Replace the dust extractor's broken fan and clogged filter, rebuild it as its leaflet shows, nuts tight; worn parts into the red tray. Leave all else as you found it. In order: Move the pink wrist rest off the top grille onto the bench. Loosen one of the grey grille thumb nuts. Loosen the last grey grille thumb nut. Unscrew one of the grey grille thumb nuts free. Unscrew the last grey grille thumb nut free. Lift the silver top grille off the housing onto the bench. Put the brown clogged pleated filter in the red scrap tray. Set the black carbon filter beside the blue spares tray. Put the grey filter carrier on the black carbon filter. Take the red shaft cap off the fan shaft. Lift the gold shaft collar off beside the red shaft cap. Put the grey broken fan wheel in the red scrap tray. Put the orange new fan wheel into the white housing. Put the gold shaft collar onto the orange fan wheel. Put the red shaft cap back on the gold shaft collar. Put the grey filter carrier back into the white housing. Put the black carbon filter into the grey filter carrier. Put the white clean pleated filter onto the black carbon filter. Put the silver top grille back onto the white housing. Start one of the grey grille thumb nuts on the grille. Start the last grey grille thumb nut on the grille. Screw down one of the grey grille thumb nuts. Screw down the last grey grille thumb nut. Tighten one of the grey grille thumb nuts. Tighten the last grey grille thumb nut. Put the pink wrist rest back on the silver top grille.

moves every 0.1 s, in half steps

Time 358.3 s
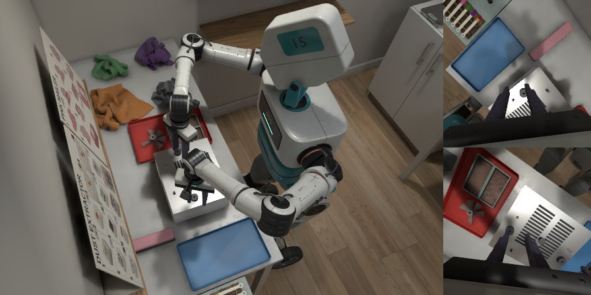C557 R464807450496600496573500431043e475747528 L482807400500600499402500519042e534721350

R482500530509482493500 L484500540e476496527
R492500513 Le492500511
R498500502502498500500
L500500500
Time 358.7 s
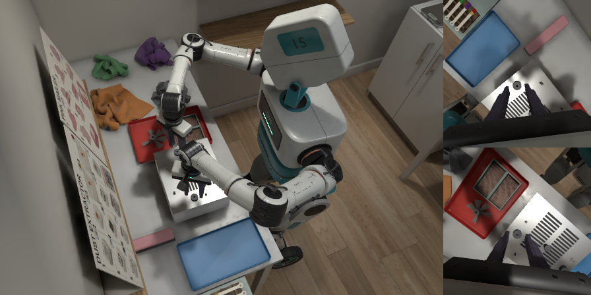C557 R461807454500600500578500438043e475747528 L480807405500600499402500519042e531721354

hold
R500508500 L500506500
R498524498 L500524498
R497538495 L501538496
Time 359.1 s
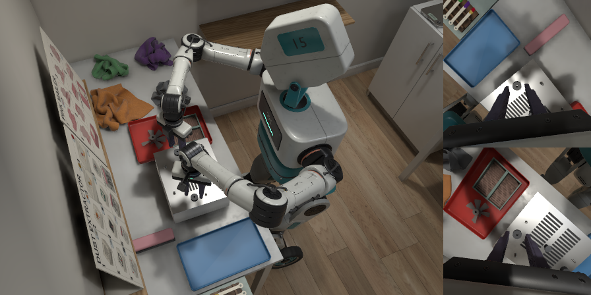C557 R461810454500600500578500438043e475748528 L480810406500600500402500519042e530722354

R498538498 L498538498
R500528500 L500528500
R502514500 L500514500
R500504500 L500504500
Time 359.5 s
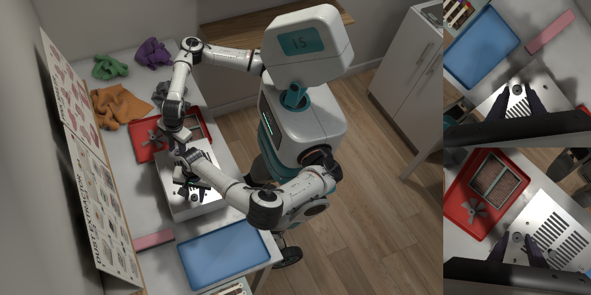C557 R461816454500600500578500438043e474751528 L480816405500600500402500519042e529724354

hold
R500500500500500500460 L500500500502500500460
R500500500500500500460 L500500500502500500460
R500500500500500500460 L500500500500500500460
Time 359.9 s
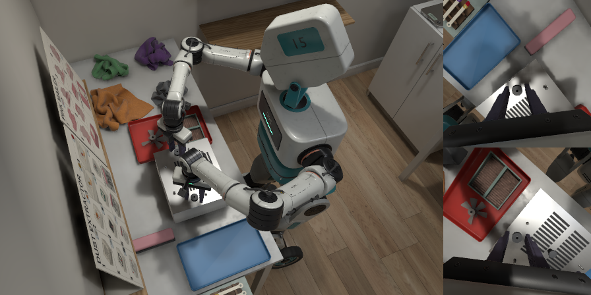C557 R461816454500600500578500438043e474752528 L480816405500600500402500519042e529724353

hold
R500500500500500500460
R500500500500500500490 L500500500500500500490
R500500500500500500490 L500500500500500500490
R500500500500500500490 L500500500500500500490
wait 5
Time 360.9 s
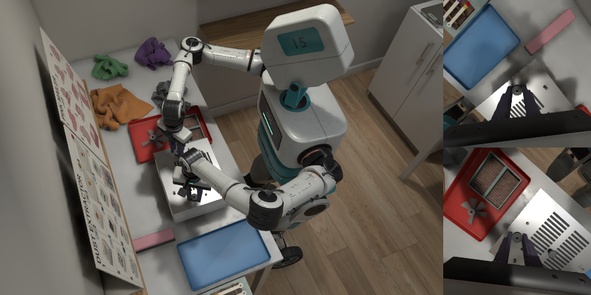C557 R461816454500600500578500438027e474752528 L480816405500600500402500519026e529724353

R500488500 L500488500
R500478500 L502478500
R506472503 L506472503
R514472504 L511472506
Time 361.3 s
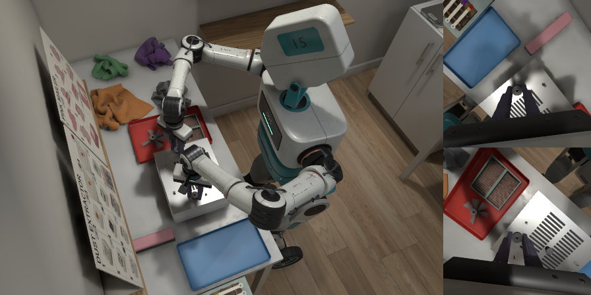C557 R462811454500600500578500438027e475750528 L480811406499600500402499519026e530723353

R521480509 L519480509
R529492512 L529490510
R531498512 L531496512
R531500512 L531500512
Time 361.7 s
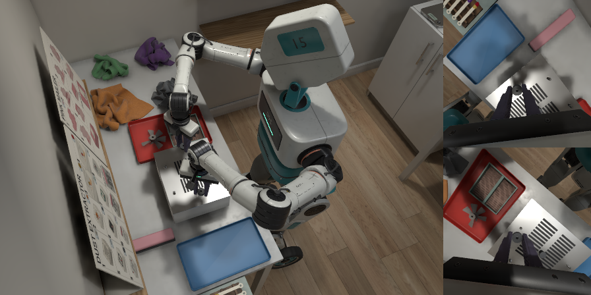C557 R468809456499600500578500438027e475748531 L487809408499600500402499519026e533720352

R527504512 L525506511
R521510509 L519510509
hold
L502502500
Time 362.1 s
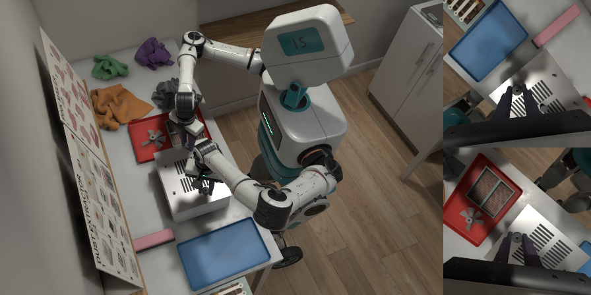C557 R472811458500600500578500438027e476749533 L490810409500600500402500519026e533720352

R500500500
hold
hold
R500504500 L500506500
R500510500 L500510500
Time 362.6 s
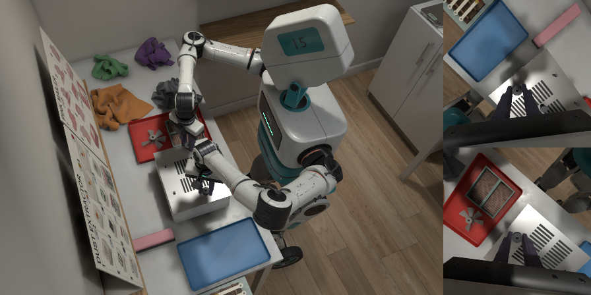C557 R472811458500600500578500438027e476749533 L490811409500600500402500519026e533720352

R500512500 L500512500
R500510500 L500510500
R500510500 L500510500
R500512500 L500512500
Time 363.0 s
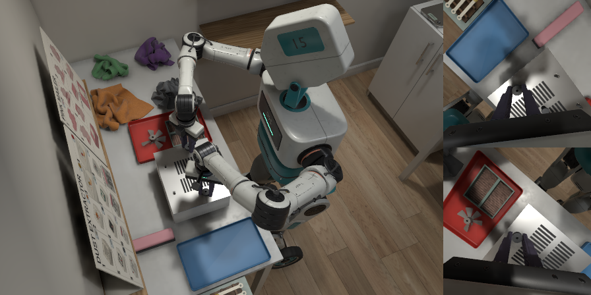C557 R472814458500600500578500438027e475751533 L490814409500600500402500519026e532721352

R500512500 L500512500
R500510500 L500510500
R500506500 L500506500
hold
hold
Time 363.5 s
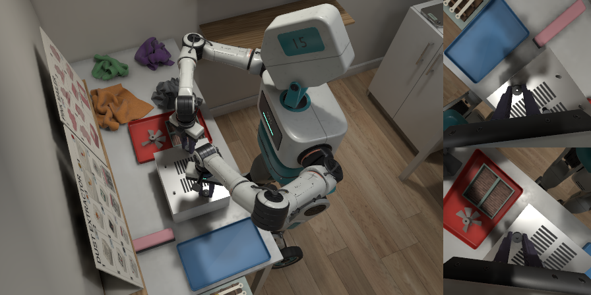C557 R472815458500600500578500438027e475752533 L490815409500600500402500519026e532722352

R500504500502548500500e500490498 L500502500500546500500e498506498
R500504500502596500500 L500502500500594500500
R500502500500610500500 L500502500500612500500
R500502500500612500500 L500502500500612500500
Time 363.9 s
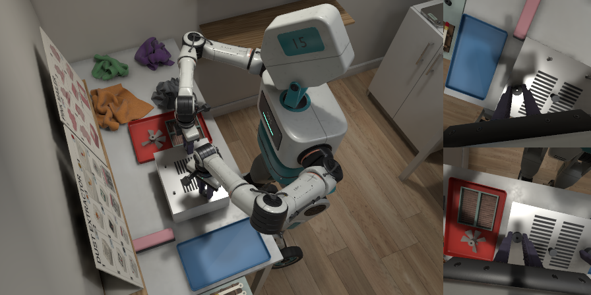C557 R472815458500600500532500405027e476750533 L490815409500600500428500569026e531725351

R500502498500612500500 L500502500500612500500e497518490
R500502498500612500500 L500502498500612500500
R500502498500612500500 L500502498500612500500
R500502498500612500500e501490496 L500500498500612500500
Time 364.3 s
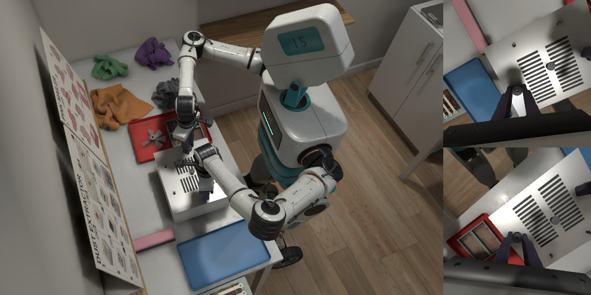C557 R472815458500600500449500414027e476749533 L490815410500600500506500600026e530730348

R500500498500612500500 L500500498500610500500
R500500498500612500500 L500500498500610500500e499514496
R500500498500612500500 L500500498500612500500
R498500498500612500500e502486500 L500500498500612500500
